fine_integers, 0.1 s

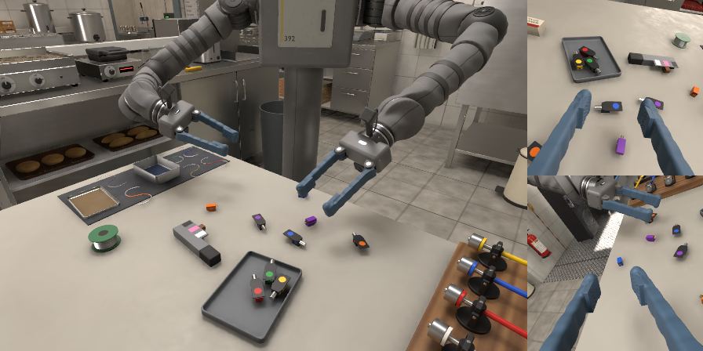R 551 -164 127, 16 93 -33, 93 -25 -28, 39. L 711 56 88, 58 -65 -49, -73 -68 5, 61. Camera 1241 32 415, -87 -13 -47, -15 99 -1
55053,-16353,12715,-17262,-10680,-9490,3941,71148,5605,8765,22052,-9156,12501,6059

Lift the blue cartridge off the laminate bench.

55594,-12514,11055,-20644,-8575,-5284,3941,66508,9235,12062,17389,-10266,14648,2759
